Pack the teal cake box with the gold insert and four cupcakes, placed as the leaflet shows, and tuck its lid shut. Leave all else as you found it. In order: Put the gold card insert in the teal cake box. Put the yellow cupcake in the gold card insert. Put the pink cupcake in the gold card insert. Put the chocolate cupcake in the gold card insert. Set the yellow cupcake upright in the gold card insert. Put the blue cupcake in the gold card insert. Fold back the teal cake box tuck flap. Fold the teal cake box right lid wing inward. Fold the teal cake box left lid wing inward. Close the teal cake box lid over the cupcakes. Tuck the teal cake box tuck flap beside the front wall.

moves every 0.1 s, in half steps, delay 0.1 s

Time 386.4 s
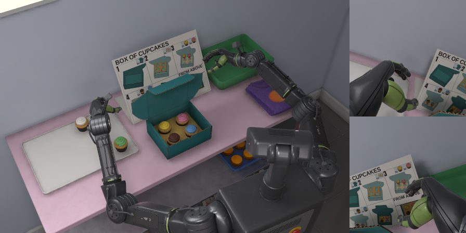C548 R538805600418557493491499600056t515512624i524582625m506583625r490540566l478539560e627797523 L439805541544557569585499447056t515489624i524417625m507418625r490460567l479461560e456821434

R496500486501548508500e508524497 L518496498508454499500
R495500489501550508500e490526499 L516498500508452499500
R496500482500554504500e474522501 L522500496504448500500
R497498476500552502500e464516502 L525498493502452500500
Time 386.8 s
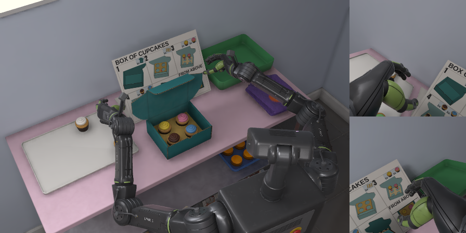C548 R537805598419553524528499596056t515512624i524582625m506583625r490540566l478539560e632802522 L442805541516553583598501480056t515489624i524417625m507418625r490460567l479461560e460828435

R495492476500530502500e472510501 L526496495502472500500
R492496479500510502500e486508500 L524498497
R496500478e496502500 L524498495498498500500
R501500472 L527498487
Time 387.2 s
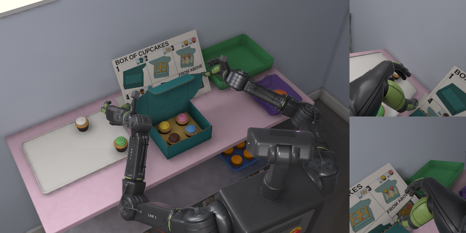C548 R535805594424551540546499589056t515512624i524582625m506583625r490540566l478539560e627804522 L447805541501552586600501498056t515489624i524417625m507418625r490460567l479461560e465830441

R508498461 L530498477
R507498453t500496500 L537500472t501503500
R502498445t501493500 L547500472t502506500
R491498441500496500500t502490500 L556500480500506500500t503510500
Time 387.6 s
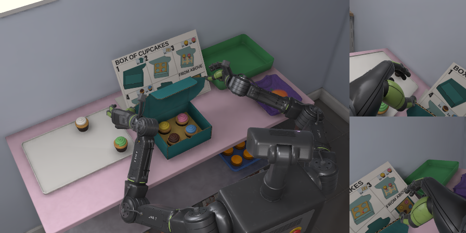C548 R538805586424552540546498589048t513520624i524582625m506583625r490540566l478539560e631806522 L453805535500552585600501499048t513480624i524417625m507418625r490460567l479461560e465832439

R473498443500484500500t503486501 L564500495502516502500t504514501e506508497
R463500454502472500500t503487501 L560500511502528504500t503514500
R454500469506454497500t502490500e514496498 L547500527499546506500t502510500
R452498481507440493500e510480503 L538498536497560508500
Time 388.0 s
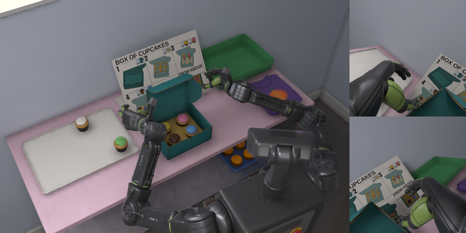C548 R532805575419551528531497595058t515510625i524582625m506583625r490540566l478539560e633807521 L465805535513551585598503482057t515490624i524417625m507418625r490460567l479461560e466834438

R456494489509436489500 L528492533495564511500
R463492492511436489500t500497500 L522490530494564515500
R472490497511442489500t500498500 L517490522496558515500t501501500
R478488499511448489500t500499500 L514492517498552514500
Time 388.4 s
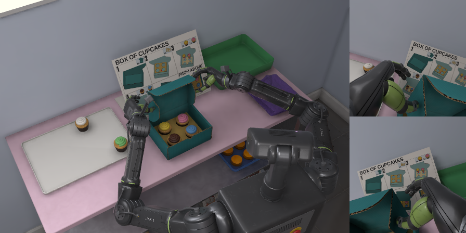C548 R522805572419558492483490598061t515507624i524582625m506583625r490540566l478539560e634802522 L472804542546558568578510439060t515493624i524417625m507418625r490460567l479461560e461830436

R483490496511456493500t501501500 L511492511497544512500t501499501
R491492495508474497500t502502500 L507494505499524506500
Rt502503501 L504496500500506502500t501498501
Lt501498500
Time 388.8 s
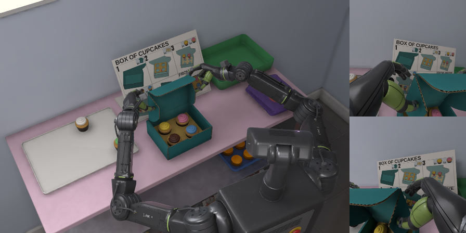C548 R519804571426563475458486590060t514508624i524582625m506583625r490540566l478539560e629799523 L474804544557562553559514421060t515492625i524417625m507418625r490460567l479461560e459824437

Rt502503501 Lt501497500
R501500494506494501500 L506500497503506506500t502498500
R500500482524472501500t502502500 L519502492513528523500t502498500
R501502470542454501500 L532506484522546538500
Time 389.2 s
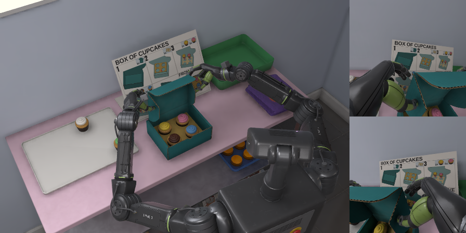C548 R520804570427564474453482587057t515511625i524582625m506583625r490540566l478539560e629799523 L475804543557564552554518418057t515489625i524417625m507418625r490460567l479461560e458824437

R504508461549456503500 L534510476527544541500
R509512459549468506500t501501499 L533514472527532539500
R514518460547480509500 L529516471528520537500
R516520462545486509500t501501499 L527520471528512535500
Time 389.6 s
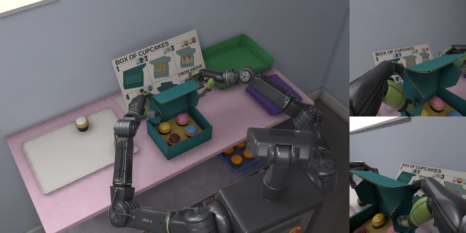C548 R521806563433571478433454558057t516511624i523583625m506583625r490540566l478539560e630807521 L482807538551571549519546413056t516489625i524417625m507418625r490460567l479461560e457827432

R516524466543492509500 L523524471528508533500t500499499i500501500
R515526470541494509500t500501500e534536482 L519526472528508533500
R518526478546482501500i501498500 L511526475525516541500t499499499
R521524486551472490500 L503524477516528549500t499499500
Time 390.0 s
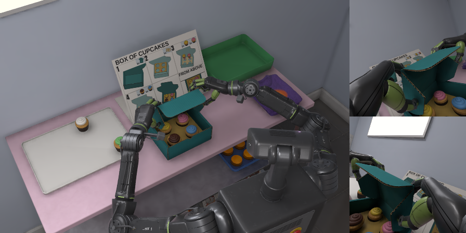C548 R524812557429571497433434534057t516511624i523584625m506583625r490540566l478539560e638815518 L486812532536571561498566425057t516489624i524417625m507418625r490460567l479461560e457833423

R518526484524474481500i500497500 L503524475493526531500i500502500
R518528478493482473500t499500500 L509524473473518507500
R514518482488490479500i500496500 L510516481477508497500i500503500
Ri500496500 L505504491492502497500
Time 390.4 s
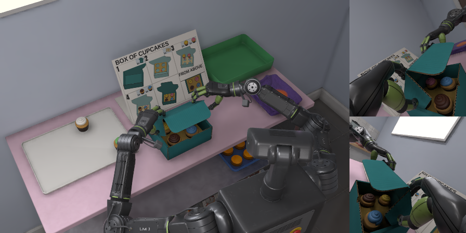C548 R529818553441580494420442513057t516512624i524584625m506583625r490540566l478539560e638816517 L487818527533580550474558423056t515488624i524417625m507418625r490460567l479461560e454829420

Lt500501500
Ri499496500
Ri499495500 Lt500505500i499497500m500496500
L500490500493494489500t500516500i499483500m500484500
L500484500485486476500t500518500i499479500m500481500
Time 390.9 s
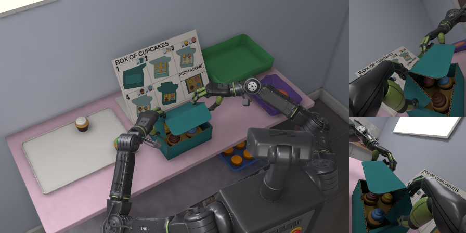C548 R529818552442581493419443514056t515512624i524583625m506583625r490540566l478539560e638815518 L487819526534581548474557422057t515489624i524418625m507417625r490460567l479461560e453829420

L504482496474484469500i500486500m500486500
L507484489466488468500i501496500
L509486487460490470500
L509484487458492471500
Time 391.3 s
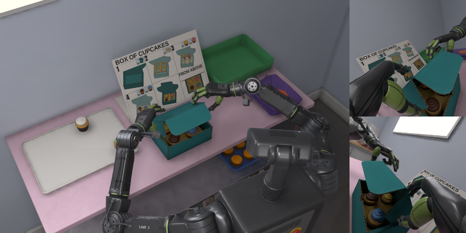C548 R529818552442581493419443514056t515512624i524582625m506583625r490540566l478539560e638815518 L488816525547580537494544411093t515507624i523398626m507399625r490460567l479461560e453826422

L507480489458492471500
L505478493459492473500
L505480493465492478500
L507484493472490483500
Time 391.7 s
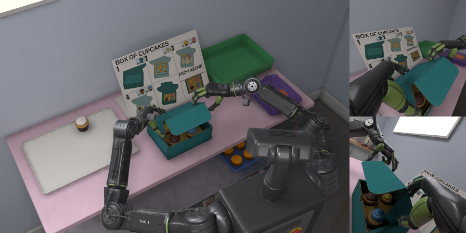C548 R529818552442581493419443514056t515512624i524582625m506583625r490540566l478539560e638815518 L489812522563577515507513401093t515508624i524399626m507399625r490460567l479461560e452820428

L517490494483470490500
L529494493494448499500
L536498494500440502500
L536498498502444500500
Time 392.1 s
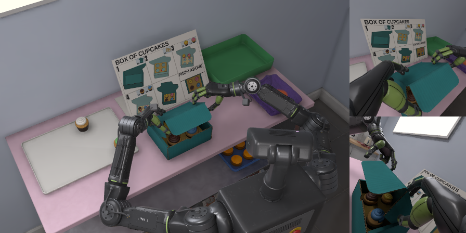C548 R529818553442581493419443514056t515512624i524582625m506583625r490540566l478539560e638815518 L493810521565573519530498405093t515508624i524399626m507399625r490460567l479461560e451818428

L524498501502464498500
L510498501500486500500
L502498500
hold
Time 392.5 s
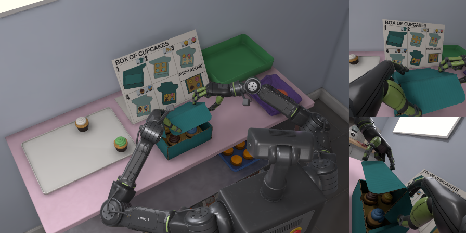C548 R529818553442581493419443514056t515512624i524582625m506583625r490540566l478539560e638815518 L497810522557573538556499417093t515508624i524399626m507399625r490460567l479461560e451818428

L502500498t500494501i500501500m500505500
L502510496509500505500t500486501i500509500m500512500
L499522494517500510500t500487500i500509499m500512500
L499526494521500512500t500490500i500509499m500512500
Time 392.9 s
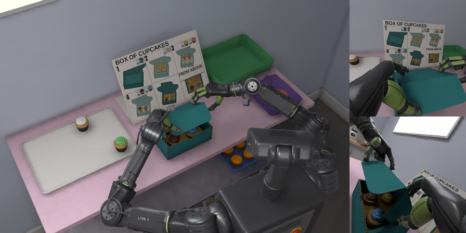C548 R529818553442581493419443514056t515512624i524582625m506583625r490540566l478539560e638815518 L497811522556573539556502417084t515502625i524402626m507404625r490460567l479461560e451819427

R500496500 L499528494522498514500t499497499i500509499m499498500
R499478510i500501500 L500526496524498515500t499495500i500505500m499496500
R501456522500502500500i500503500 L500522500526500517500t499499500i500501500m499500500e502526464
R513448529500508498500 L498520500528500517500t499493500i500501500m500508499r500500498l500500499
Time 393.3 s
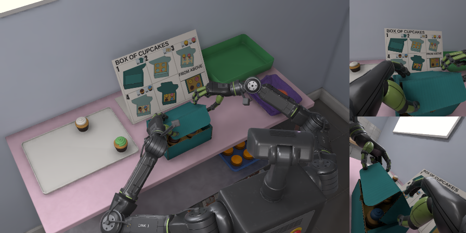C548 R529817554442581493419443514054t515512624i523579625m506583625r490540566l478539560e637815518 L497816522548571552555522419068t517494624i524414625m507408625r490460567l479461560e452825419

R531450527502518496500 L500518500528498517500l500500498
R553452524501528492500 L500516500528498517500t498492500i500503500m500506500r500500497
R569452522503536490500 L500514500528498517500t498493500i500504500m499505500l501500498
R577454521503540490500e569444486 L498516502528498515500t498494500i500504500m499506500
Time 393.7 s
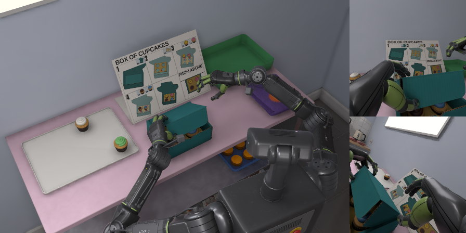C548 R536806560445583500419446524056t515512624i523582625m506583625r490540566l478539560e642807519 L497820523539563567551545427060t517489624i524415625m507413625r490460565l478461558e454832412

R572458518503540490500e560452483 L496516504528498515500t498495500i500504500m500506500r500499499
R546472513501526492500 L496512504517500510500t498495500i500504500m500506500r500499498l500499499
R515490504 L496506502506500503500t498495499i500504500m500505500l500499498
Lt498495499i500504500m500505500r500500497
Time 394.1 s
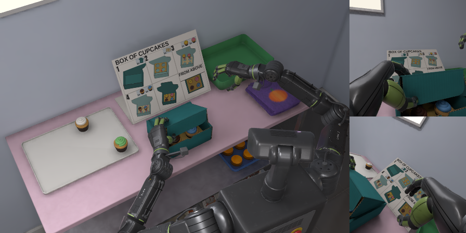C548 R550798565453587516425451544056t515512624i523582625m506583625r490540566l478539560e653798516 L496822523533554578546563437050t517484625i524420625m506418625r490459563l479460557e458840408

R500498498500500500500 Lr500500497l500500498
Lt498498500r500499498l500500498
Lt498499500i499500500l500500499
Lt498500500i500499500m499503500r500500501l500500501
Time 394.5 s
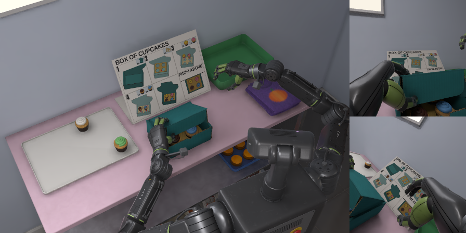C548 R551798565453587516425452545056t515512624i523582625m506583625r490540566l478539560e654798516 L496822524533553578546564438046t517483624i524423625m507419625r490459560l479460554e459840407

L502506498502500502500t498500500r500501502
L504512498504500504500t498500500m500502500r500501503l501501502
L504518496l501501502
L505520491t499500500r500500502
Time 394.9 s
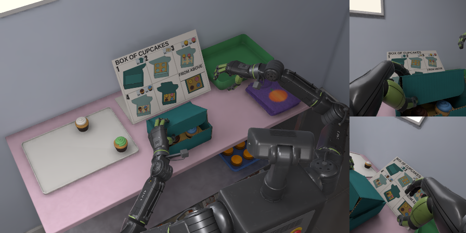C548 R551798565453587516425452545056t515512624i523582625m506583625r490540566l478539560e654798516 L496823523532552579545566439048t516484624i524422625m506419625r490459561l478460556e460842406

L505516491494502497500i500499500l500500502
L503510494485504494500r500500502
L501502494475506491500
L499498494464510486500
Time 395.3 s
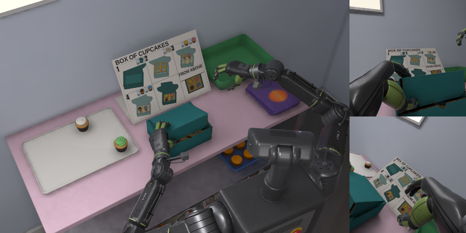C548 R551798565453587516425452545056t515512624i523582625m506583625r490540566l478539560e654798516 L497826522534555576545562435052t516487625i524422625m507417626r490459564l479461558e459841405

L499498494458514483500
R500498498 L499500492454516481500
L499504490458516481500
L499508490464514482500t499504500i500496500m499499499r500500502l500500501
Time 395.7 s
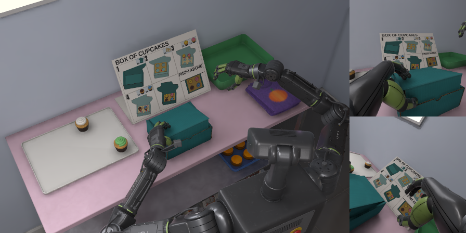C548 R550798565453587516425452545056t515512624i523582625m506583625r490540566l478539560e654798516 L497827520547570553544534417051t516485624i524421625m507417626r490459565l479461558e450826409

L501512492470512485500t499505500i500495500
L501516494474512487500m499499499
L500518496481508488500
L500518498485506492500t500501500
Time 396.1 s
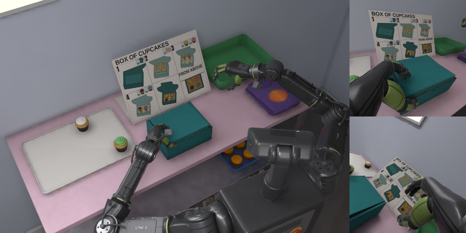C548 R550798565453587516425452545056t515512624i523582625m506583625r490540566l478539560e654798516 L498830518560574531537508408058t515489624i524417625m507414625r490459566l479461559e447819413

L500510498m499502500
L502502498498500498500
L502502498m498502501
Lm498503501
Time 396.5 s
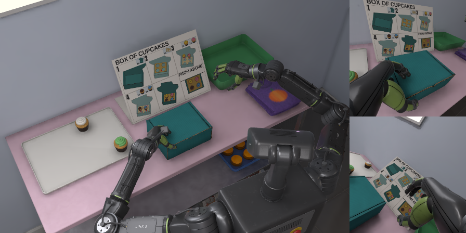C548 R550798565453587516425452545056t515512624i523582625m506583625r490540566l478539560e654798516 L497832517564573525535501406059t515490624i524416625m507415625r490459566l479461559e448819414

L502500498t500505500i500495500m498498501
L495482494t500513500i500487500m498488501
L489460489498500502500m498485500e490476499
L478446482501498510500m500489500e485464492
L467446474502496518500m501497499
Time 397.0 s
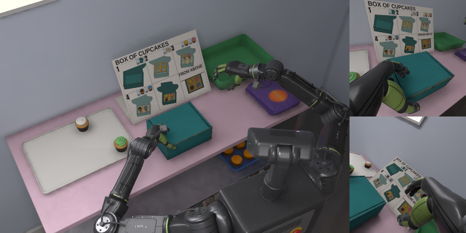C548 R550798565453587516425452545056t515512624i523582625m506583625r490540566l478539560e654798516 L496829516563574524535500406079t515500625i524406625m505405626r490459566l479461559e447817414

L452448465505492530500m502501500
L443450458507490540500m501502500
L441452456505490542500
L443458458505492540500
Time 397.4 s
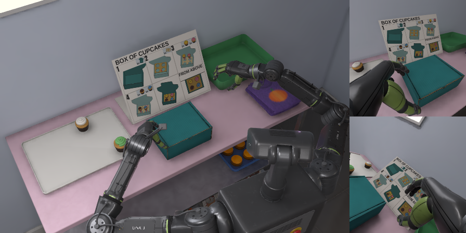C548 R550798565453587516425452544056t515512624i523582625m506583625r490540566l478539560e654798516 L485818510544585530539512409085t515503624i524404625m506402625r490459566l479461559e443808407

L465474474503494526500
L489490491
hold
L502498500
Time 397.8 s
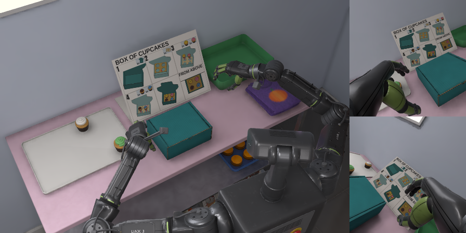C548 R550798565453587516425452545056t515512624i523582625m506583625r490540566l478539560e653798516 L476813504526591533540521411084t515503624i524404625m506403626r490459566l479461559e442804402

R502498498
hold
hold
hold
